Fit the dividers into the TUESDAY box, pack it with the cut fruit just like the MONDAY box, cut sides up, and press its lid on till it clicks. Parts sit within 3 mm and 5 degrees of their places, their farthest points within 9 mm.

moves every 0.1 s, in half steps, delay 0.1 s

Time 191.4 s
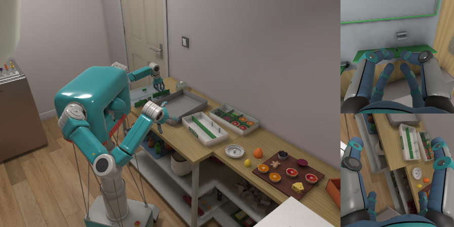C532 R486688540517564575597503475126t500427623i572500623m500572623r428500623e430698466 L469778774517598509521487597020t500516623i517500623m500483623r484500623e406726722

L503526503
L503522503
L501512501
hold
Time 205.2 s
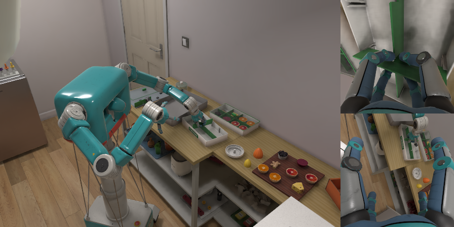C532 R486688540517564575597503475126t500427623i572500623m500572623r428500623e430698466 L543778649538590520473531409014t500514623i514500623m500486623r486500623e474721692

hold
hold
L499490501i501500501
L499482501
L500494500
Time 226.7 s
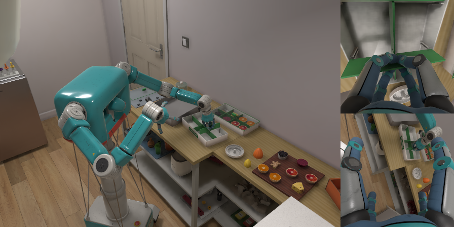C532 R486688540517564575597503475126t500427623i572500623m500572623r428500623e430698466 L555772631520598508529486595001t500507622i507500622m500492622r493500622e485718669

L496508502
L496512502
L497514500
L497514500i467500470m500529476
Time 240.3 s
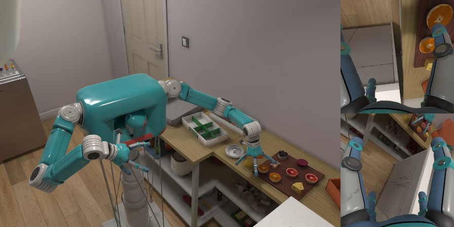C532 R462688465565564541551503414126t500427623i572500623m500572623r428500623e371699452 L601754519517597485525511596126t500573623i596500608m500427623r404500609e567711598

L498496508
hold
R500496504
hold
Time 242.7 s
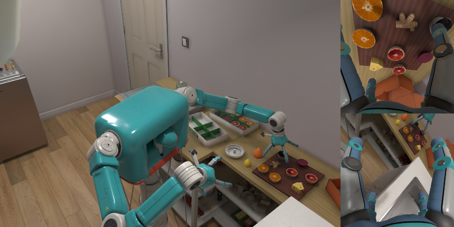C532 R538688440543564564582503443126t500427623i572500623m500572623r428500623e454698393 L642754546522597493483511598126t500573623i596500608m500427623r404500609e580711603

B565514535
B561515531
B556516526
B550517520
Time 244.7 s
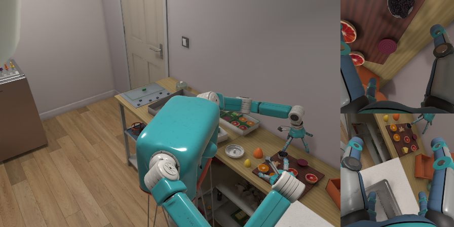C532 R594688435526564573593503464126t500427623i572500623m500572623r428500623e530699368 L671754561526597499468510594119t500566624i596500608m500434624r404500609e597711603

L507508470514546488500t500491499m500510499
L511524468515550494500t500494500m500510500
L509532472513548500500t500495500m500511500
L506528479510538500500t500495500m500511500
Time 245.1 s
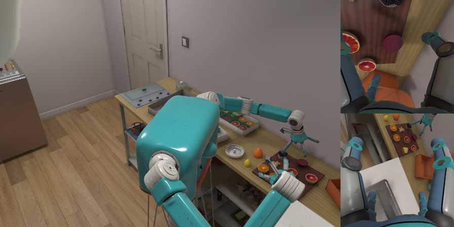C532 R594688434526564573593503464126t500427623i572500623m500572623r428500623e530698368 L673758555531595498500502600099t500557623i596500608m500444623r404500609e598711602

L504520485506524502500t500494500m500511500
L500508493503512502500t500493500m500504500
L498500499t500492500m500505500
Lt500492500m500504500
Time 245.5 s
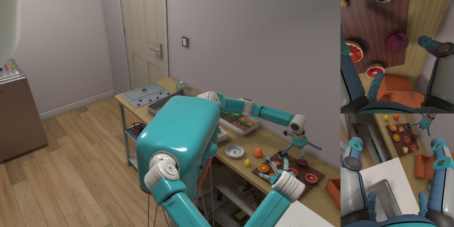C532 R595688434526564573593503464126t500427623i572500623m500572623r428500623e530698367 L674762552530595497516498599082t500549623i596500608m500454623r404500609e600712598

Lt500502500m500505499
Lt500492499i497500503m500519496r502500501
Lt500497500i500500501m500504500r500500499
L499498502t500486498i497500503m500513498r501500501
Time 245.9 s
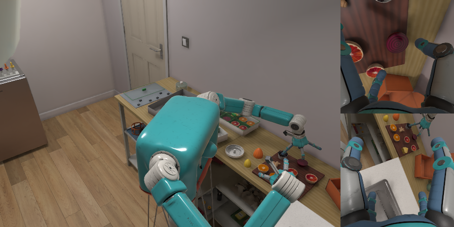C532 R594688434526564573593503464126t500427623i572500623m500572623r428500623e530698367 L674762552530595497515498599064t500543623i595500609m500466622r405500610e600712599

L498498503t500500501i501500499m500491501r498500499
Lt500502500m500492501
hold
hold
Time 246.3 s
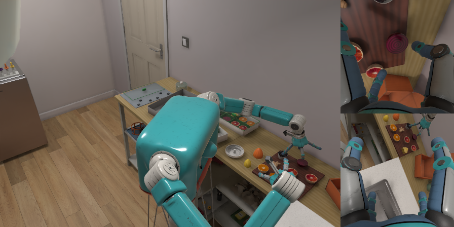C532 R594688435526564573593503464126t500427623i572500623m500572623r428500623e530698367 L674762552530595497515498599066t500540623i594500610m500461623r404500609e600712599

hold
L506508502498494509500r499500499
L514520501496488519500
L518528499494484525500
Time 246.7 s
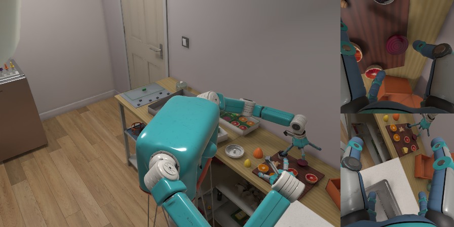C532 R594688435526564573593503464126t500427623i572500623m500572623r428500623e530698367 L675765552524597497511500599069t500542623i595500610m500459623r405500610e602712595

L519530502494482528500
L517534500495484526500
L513536500498488523500
L507534500499492514500
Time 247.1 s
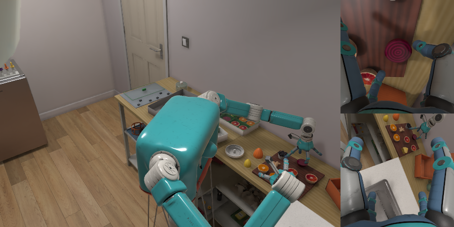C532 R594688435526564573593503464126t500427623i572500623m500572623r428500623e530698367 L679773552504600496500504600069t500542623i595500610m500459623r405500610e609711581

L503530500
L499528502
L499522502500500500500
L499512502
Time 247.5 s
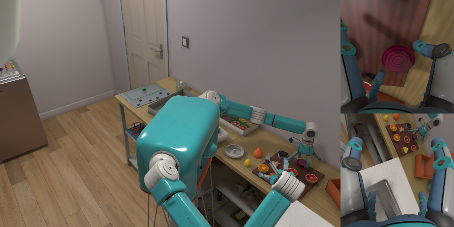C532 R594688435526564573593503464126t500427623i572500623m500572623r428500623e530698367 L679779552502600496498504600069t500542623i595500610m500459623r405500610e610712577

hold
hold
Lt500496500m500504500
Lt500495500m500505500
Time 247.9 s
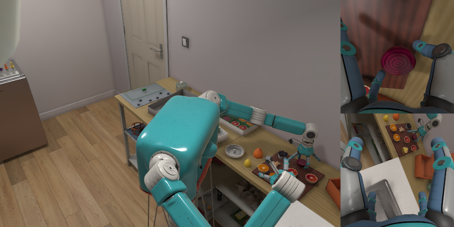C532 R594688435526564573593503464126t500427623i572500623m500572623r428500623e530698367 L679780552502600496498504600068t500541623i595500610m500459623r405500610e610713576

Lm500505500
Lt500495500m500505500
Lt500495500m500505500
Lm500505500
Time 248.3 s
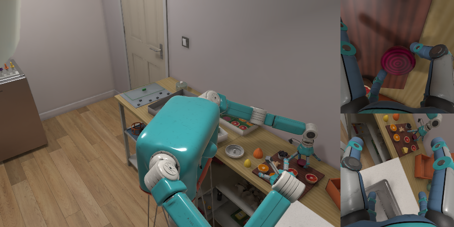C532 R594688435526564573593503464126t500427623i572500623m500572623r428500623e530698367 L679780552502600496498504600056t500535623i595500610m500465623r405500610e610713576

Lt500496500m500505500
Lt500499500m500501500
Lt500497499i500500499m500506498r501500500
Li499500501r502500501
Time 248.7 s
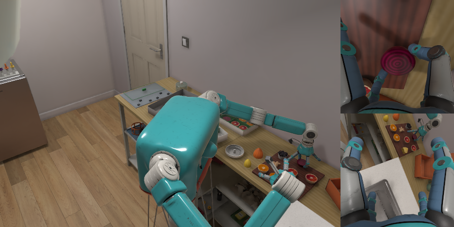C532 R594688435526564573593503464126t500427623i572500623m500572623r428500623e530698367 L679780552502600496498504600053t500533623i595500610m500467624r405500610e610713576

Lt500496499i498500502r502500502
Li498500501m500505499r501500501
hold
Li499500501
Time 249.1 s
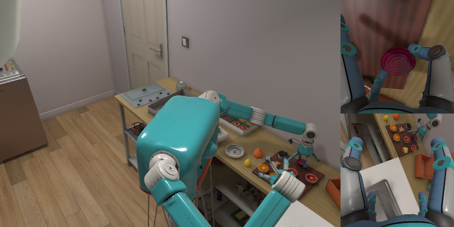C532 R594688435526564573593503464126t500427623i572500623m500572623r428500623e530698367 L679780552502600496498504600052t500533623i591500613m500468623r409500613e610713576

Li496500503
L498492499
L498472499i498500501
L499448502i499500501r501500500
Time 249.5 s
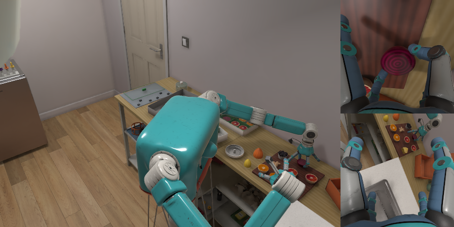C532 R595688434526564573593503464126t500427623i572500623m500572623r428500623e530698367 L679778552502600496498504600052t500533623i588500615m500468623r409500613e610712577

L498432503
L491426508500496497500
L473430530503488492500i501500499r503500502
L454442555508480489500
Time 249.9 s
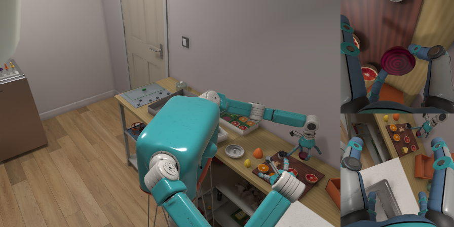C532 R595688434526564573593503464126t500427623i572500623m500572623r428500623e530698367 L677764555504600497494504600052t500533623i588500615m500468623r411500614e608709587

L435462576510474483500
L425480586510470477500i500500499
L421490591511470476500i498500501
L421490591508468476500
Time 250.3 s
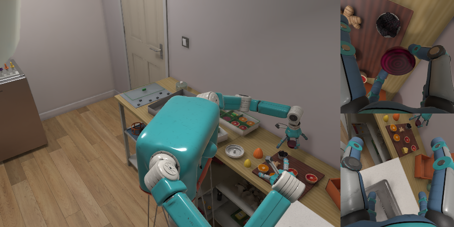C532 R594688435526564573593503464126t500427623i572500623m500572623r428500623e530699367 L662759574519598507472499596052t500533623i588500615m500468623r413500616e592709611

L418490589504462475500
L416492585500456477500
L418496579494450481500
L421498571489446482500
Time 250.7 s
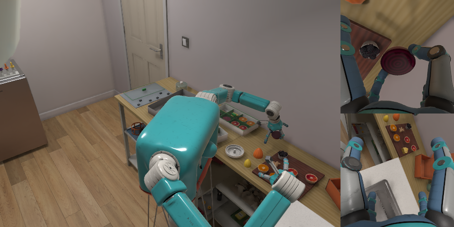C532 R594688435526564573593503464126t500427623i572500623m500572623r428500623e531698368 L647757591530594514447504585052t500533623i587500615m500468623r413500616e576703625

L427498563485442484500e406504535
L431498555482440487500e410518523
L434500551480440490500
L438500546479440492500
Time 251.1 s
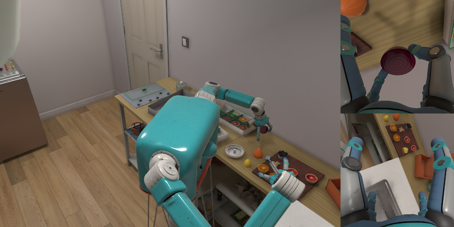C532 R594688435526564573593503464126t500427623i572500623m500572623r428500623e531698368 L632757605534593517417520553052t500533623i587500615m500468623r413500616e555703634

L442500541479440492500
L444500538479442492500
L445500536480442493500
L446500535479440494500
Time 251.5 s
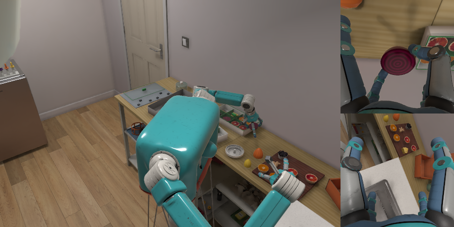C532 R594688435526564573593503464126t500427623i572500623m500572623r428500623e530698368 L618757615531594516405531502052t500533623i587500615m500468623r413500616e535710633

L449500532478440496500
L451500528480440497500
L452500527482440497500
L452500527482440497500
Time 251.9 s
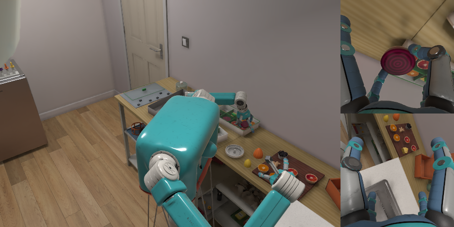C532 R594688435526564573593503464126t500427623i572500623m500572623r428500623e530698368 L608758621526595514416530455052t500533623i587500615m500468623r413500616e524716629

L452500527481440498500
L454500525481440498500
L455500524483440500500
L456500522484440501500
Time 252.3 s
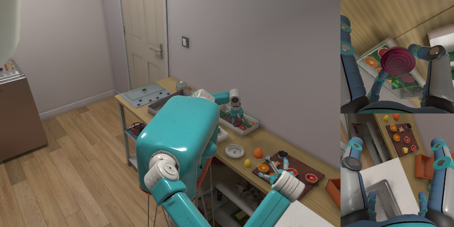C532 R594688435526564573593503464126t500427623i572500623m500572623r428500623e530698368 L597758627521597511445521419052t500533623i587500615m500468623r413500616e516722624

L456500522485440504500
L456500522485440504500e475508486
L456500522486440502500e470488497
L455500524488438503500e471490496
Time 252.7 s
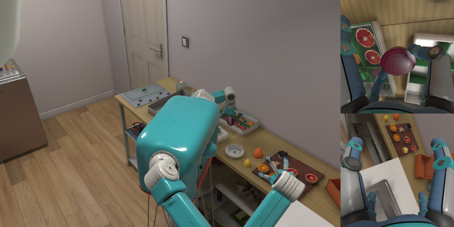C532 R594688435526564573593503464126t500427623i572500623m500572623r428500623e530698368 L588759632514599507486509401052t500533623i587500615m500468623r413500616e511723622

L455500524489438504500e476500489
L456500522491438506500e474492495
L456500522492438504500e474488498
L456500522492438504500e480500490
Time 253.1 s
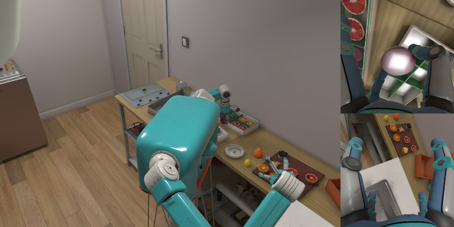C532 R594688435526564573593503464126t500427623i572500623m500572623r428500623e530699367 L578759636508600504533502405052t500533623i587500615m500468623r413500616e505721620

L456500522494438505500e480494493
L458500523494438508500e478484499
L456500525494438508500e481492496
L455502524495438506500e486504489
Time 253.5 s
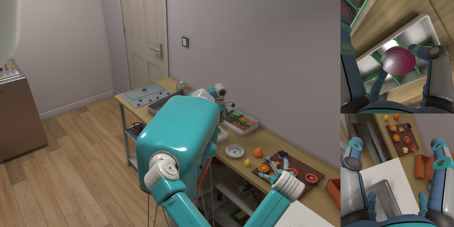C532 R594688435526564573593503464126t500427623i572500623m500572623r428500623e530698367 L570760641502600501568500426052t500533623i587500615m500468623r413500616e502720619

L456508522497440508500
L459516522498442509500
L471526516500458507500
L484532508500476503500
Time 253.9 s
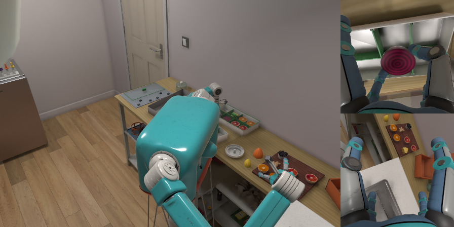C532 R594688435526564573593503464126t500427623i572500623m500572623r428500623e530699367 L560764646496600498593503465052t500533623i587500615m500468623r413500616e499723616

L493520502
L497506500500498500500
hold
hold
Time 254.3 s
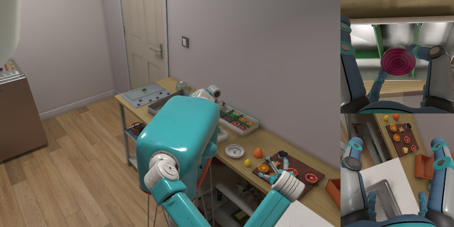C532 R594688435526564573593503464126t500427623i572500623m500572623r428500623e530698367 L559767646495600497595504469052t500533623i587500615m500468623r413500616e499724614

hold
hold
L503496500
hold
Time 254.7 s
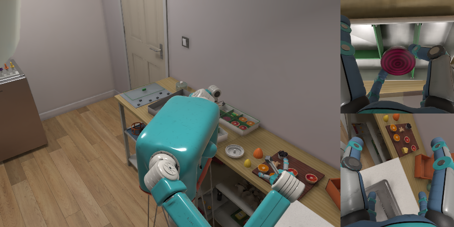C532 R594688435526564573593503464126t500427623i572500623m500572623r428500623e530699367 L559767646495600497595504469052t500533623i587500615m500468623r413500616e499724614

hold
hold
L505514504504498498500
L511530506506496495500
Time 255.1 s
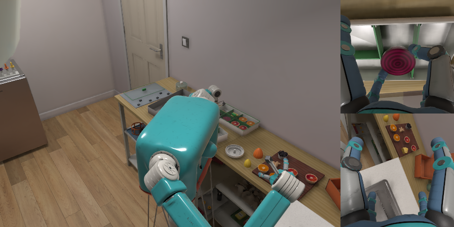C532 R594688435526564573593503464126t500427623i572500623m500572623r428500623e530699367 L559767646496600498595504469052t500533623i587500615m500468623r413500616e499724615

L509540504506498495500
L505544504
L500544503
L499540502
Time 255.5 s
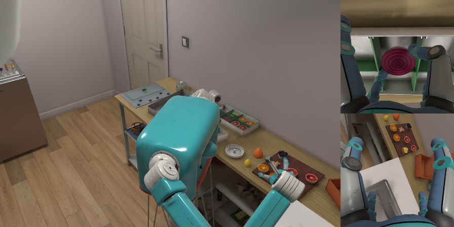C532 R594688435526564573593503464126t500427623i572500623m500572623r428500623e530699367 L561777647498600501595502470052t500533623i587500615m500468623r413500616e500728612

L500528500501498498500
L500518500
L500510500
hold
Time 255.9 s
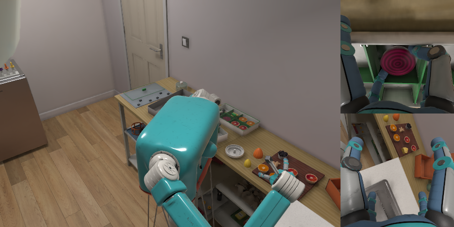C532 R594688435526564573593503464126t500427623i572500623m500572623r428500623e530699367 L561783647499600502596502471052t500533623i587500615m500468623r413500616e500730610

hold
hold
Lt500498500m500502500
Lt500499500m500501500
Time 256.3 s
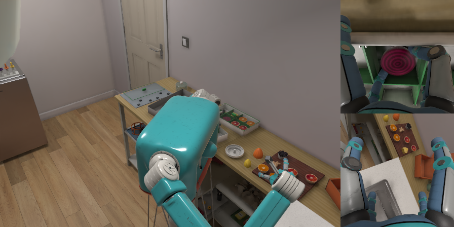C532 R594688435526564573593503464126t500427623i572500623m500572623r428500623e530699367 L561783647499600502596502471052t500533623i587500615m500467623r413500616e501730609

Lt500502500m500499500
Lt500502500m500498500
hold
hold
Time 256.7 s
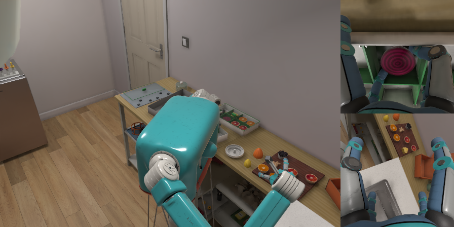C532 R594688435526564573593503464126t500427623i572500623m500572623r428500623e530699367 L561783647499600502596502471055t500534623i587500615m500466623r413500616e501730609

L500496500t500501500
L500492500
L500486500
L499478502i503500498r497500498
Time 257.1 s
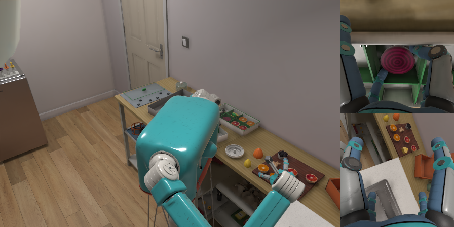C532 R594688435526564573593503464126t500427623i572500623m500572623r428500623e530699367 L561782647499600502596502471057t500535623i587500615m500465623r413500616e500730610

L500466500i506500496m500499500r494500495
L500452500i507500495r493500494
L504440498500502500500t500504500i506500495m500495500r494500495
L511430496501506498500
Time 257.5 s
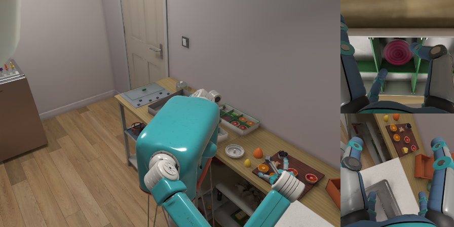C532 R594688435526564573593503464126t500427623i572500623m500572623r428500623e530699367 L562772647499600502596502470059t500536623i593500611m500464623r407500611e500727612

L535440486504520495500r498500499e509480524
L570462473509538492500i502500499r499500499
L596482465514548488500t500501500r499500499
L604490461517552488500
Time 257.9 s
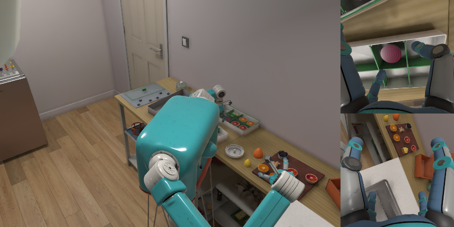C532 R594688435526564573593503464126t500427623i572500623m500572623r428500623e530698367 L575763642506599508586499448065t500539623i597500608m500461623r405500609e505725617

L604490461517554488500
L604490461518554489500i501500499
L604492458522554491500
L601492456522554494500e568490526
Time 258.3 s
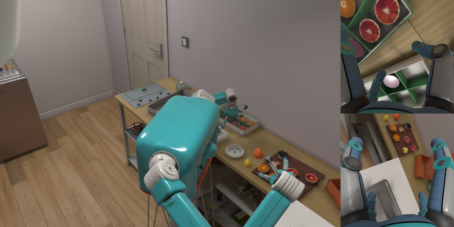C532 R594688435526564573593503464126t500427623i572500623m500572623r428500623e530699367 L599762633519597518558503419066t500540623i595500610m500460623r404500608e519726622

L597492451520554497500e572486524
L594494445520556500500e578486519
L590494437519556502500e582486514
L583496433519556504500
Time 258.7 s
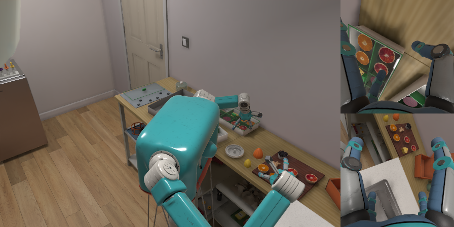C532 R594688435526564573593503464126t500427623i572500623m500572623r428500623e530698367 L617761623527594522525515404066t500540623i595500610m500460623r404500608e531724626

L577496428517558508500
L572498421513558510500
L563500417512558511500
L555502414510558513500
